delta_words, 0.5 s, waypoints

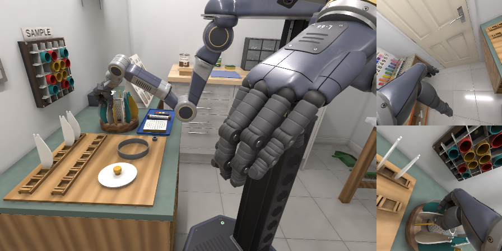R -350 352 873, 5 95 31, -95 -4 31, 6, tips 15 31 124, 15 63 126, 6 42 71, -10 40 63, -22 39 58. L 94 126 203, 0 100 0, 89 0 46, 96, tips 15 12 123, 21 -106 124, 4 -106 125, -13 -107 122, -28 -104 102. Base. Camera 485, 2 44 90, 100 -5 0

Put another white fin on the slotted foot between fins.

R left 4 up 17 near 16 tipaway 1 close 1t500500500i500500499m500501503r500501503l500500502 L right 0 tipaway 0 B500501500
